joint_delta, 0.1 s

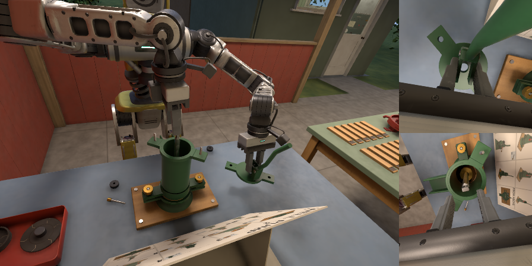R joints 110 18 -96 84 110 -87 -24, 460 -18 299, 0 9 -100, 100 0 0, 40. L joints 53 46 -53 99 57 -91 41, 507 245 120, 25 0 -97, -1 -100 0, 26. Torso joints 400. Base. Camera 846 -137 570, -73 36 -58, 37 92 11

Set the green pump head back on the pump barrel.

R496584507580495511518500 L550463511537516421551490 B500500500
